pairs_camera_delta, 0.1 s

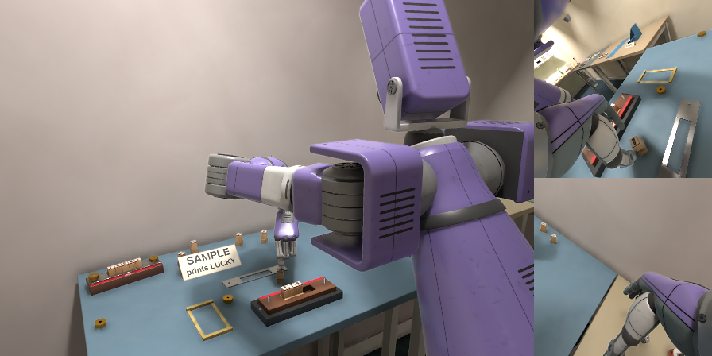R 426 45 1211, 1 96 27, -48 -23 84, 96, tips 15 -12 123, 21 106 124, 4 106 125, -13 107 122. L 42 224 1016, 2 96 27, 9 -27 96, 26, tips 15 -18 124, 15 -75 126, 6 -43 74, -10 -40 66. Base. Camera 561, -1 -96 -27

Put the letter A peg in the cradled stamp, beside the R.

R: position x=+0 y=+0 z=+0 rotation rx=-0.1 ry=+0.0 rz=-0.1 | L: position x=-3 y=+3 z=+1 rotation rx=+0.0 ry=+0.2 rz=+0.1 grip=-1 thumb thumb_x=+0 thumb_y=-1 thumb_z=+0 index index_x=+0 index_y=+2 index_z=-1 middle middle_x=+0 middle_y=-1 middle_z=+0 ring ring_x=+0 ring_y=+0 ring_z=-1
